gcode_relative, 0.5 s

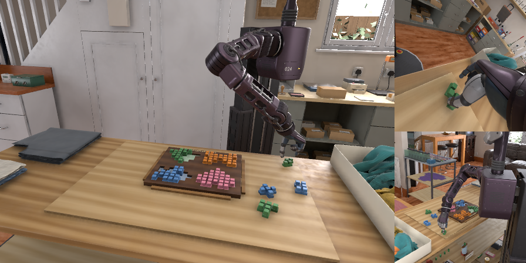R 335 -165 48, 0 0 -100, 13 99 0, 35, tips 13 7 105, 13 72 106, 5 37 62, -8 33 55, -18 32 50. Base. Camera 913 -838 444, -84 40 -36, 41 91 3

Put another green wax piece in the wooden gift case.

G91 G1 X0.7 Y-0.4 Z-14.1 A0.0 B0.0 C-0.2 S1.8
M100 (thumb) 0.0 8.6 -0.3
M100 (index) 0.0 -9.9 0.1
